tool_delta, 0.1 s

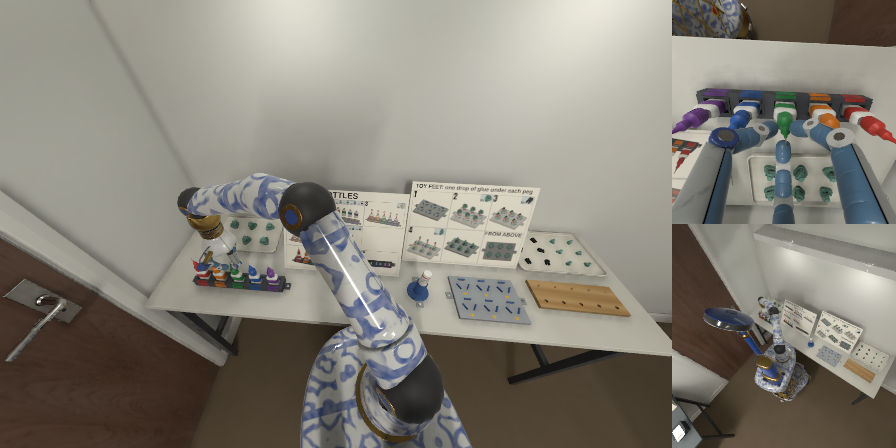R -334 607 396, 0 100 -3, -84 2 54, 16, tips 0 -16 146, 14 8 146, -14 7 145. Base. Camera 1508, 0 73 69, 100 0 0

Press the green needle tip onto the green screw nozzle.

R500500500500500500505t500498500i501501500m498502501 B500500500
